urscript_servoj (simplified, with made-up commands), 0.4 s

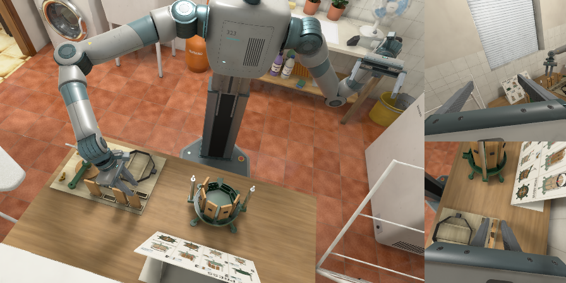R joints 68 62 -87 92 -82 62 -59, 593 -369 195, 4 36 -93, 99 -13 0, 34. L joints -11 37 85 143 -64 82 -16, 321 431 606, 87 -49 -7, -49 -86 -16, 128. Torso joints 881. Base. Camera 1039 -125 1148, -60 4 -80, -7 99 11
right: servoj([1.1936, 1.0771, -1.5132, 1.6011, -1.4328, 1.0876, -1.0215])
right: rq_move(187)
left: servoj([-0.1846, 0.6448, 1.4876, 2.4908, -1.1248, 1.4372, -0.2805])
left: rq_move(0)
set_torso([0.881])
set_base([0.000, 0.000, 0.0000])

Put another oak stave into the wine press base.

right: servoj([1.1560, 1.0812, -1.5130, 1.5814, -1.4433, 1.0291, -0.9937])
set_base([0.000, 0.000, 0.0002])
